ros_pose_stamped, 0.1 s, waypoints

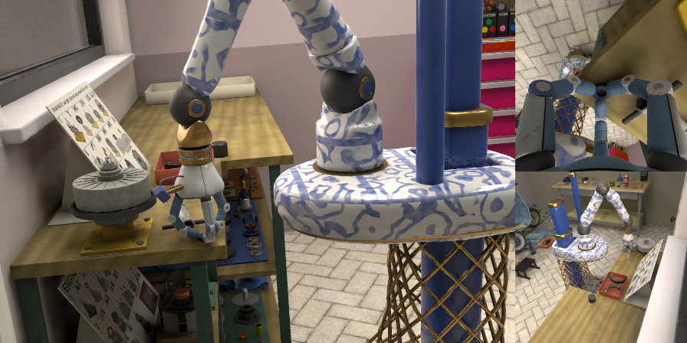R 376 170 803, 0 -1 -100, 28 -96 1, 19, tips 0 -17 131, 15 8 132, -16 9 132. Camera 325 1209 1225, -5 -96 -28, -99 8 -7
pose: {position: {x: 0.3762, y: 0.1700, z: 0.8033}, orientation: {x: 0.990, y: 0.143, z: -0.002, w: 0.003}}
gripper: {position: 0.0194}
thumb: {thumb_x: 0.0000, thumb_y: -0.0173, thumb_z: 0.1315}
index: {index_x: 0.0151, index_y: 0.0083, index_z: 0.1324}
middle: {middle_x: -0.0163, middle_y: 0.0089, middle_z: 0.1322}

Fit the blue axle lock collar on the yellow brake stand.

pose: {position: {x: 0.3763, y: 0.1700, z: 0.8033}, orientation: {x: 0.990, y: 0.138, z: -0.002, w: 0.003}}
gripper: {position: 0.0054}
thumb: {thumb_x: 0.0000, thumb_y: -0.0065, thumb_z: 0.1237}
index: {index_x: -0.0019, index_y: -0.0017, index_z: 0.1184}
middle: {middle_x: 0.0017, middle_y: -0.0011, middle_z: 0.1182}
